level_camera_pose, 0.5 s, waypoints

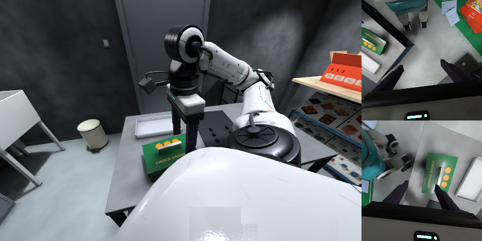R 6 278 279, 0 100 0, -38 0 92, 90. L -352 36 30, 0 100 0, -43 0 -90, 128. Base. Head -64 35. Camera 476, 0 58 81, 100 0 0
R502570320500600500462500592090 L412509257500600500457500410128 B500500500 E500500

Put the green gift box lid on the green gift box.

R502570319500600499462501592128
